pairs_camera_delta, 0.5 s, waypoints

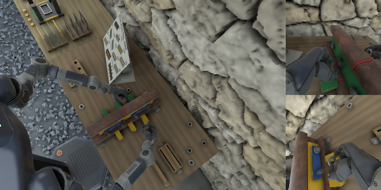R 14 187 1227, -50 -64 59, 77 -1 64, 16, tips 17 24 107, 17 67 108, 6 45 63, -10 43 55, -22 42 51. L -123 49 1276, 35 83 44, -83 49 -27, 9, tips 15 -30 124, 15 -65 126, 6 -43 74, -10 -40 66, -21 -39 60. Base. Camera 1286, 7 -40 -91

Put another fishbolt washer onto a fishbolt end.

R: position x=-51 y=-37 z=+22 rotation rx=+15.8 ry=-6.2 rz=-0.6 grip=-15 thumb thumb_x=+1 thumb_y=+16 thumb_z=-7 index index_x=+3 index_y=-15 index_z=-8 middle middle_x=+0 middle_y=+0 middle_z=+0 ring ring_x=+0 ring_y=-1 ring_z=+0 little little_x=+0 little_y=+0 little_z=+0 | L: position x=-1 y=+0 z=+0 grip=+1 thumb thumb_x=+0 thumb_y=+0 thumb_z=+1 index index_x=+0 index_y=+0 index_z=+0 middle middle_x=+0 middle_y=+0 middle_z=+0 ring ring_x=+0 ring_y=+0 ring_z=+0 little little_x=+0 little_y=+1 little_z=-1 | base forward=+0 left=+0 turn_left=+0.0
